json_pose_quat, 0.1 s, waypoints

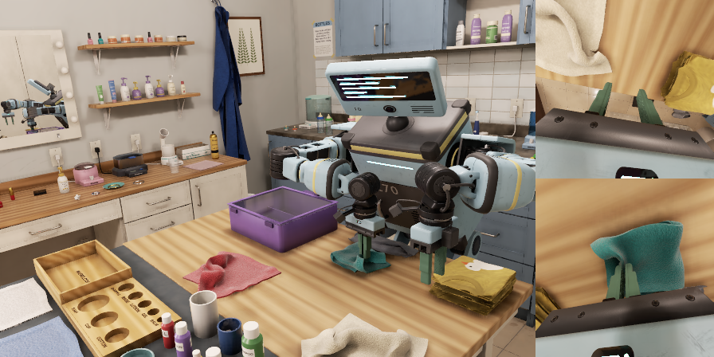R 381 61 47, 0 0 -100, -10 -100 0, 5. L 526 353 148, 1 0 -100, -100 1 -1, 44. Base. Camera 1304 771 619, -61 -75 -27, -76 64 -7
{"right": {"position": [0.381, 0.061, 0.047], "rotation": [0.000, 0.999, -0.049, 0.000], "gripper": 0.005}, "left": {"position": [0.526, 0.353, 0.148], "rotation": [0.004, -0.705, 0.709, -0.003], "gripper": 0.044}, "base": [0.000, 0.000, 0.000]}

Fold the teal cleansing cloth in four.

{"right": {"position": [0.372, 0.054, 0.053], "rotation": [0.000, 1.000, -0.004, -0.003], "gripper": 0.002}, "left": {"position": [0.526, 0.352, 0.147], "rotation": [0.003, -0.708, 0.707, -0.002]}}
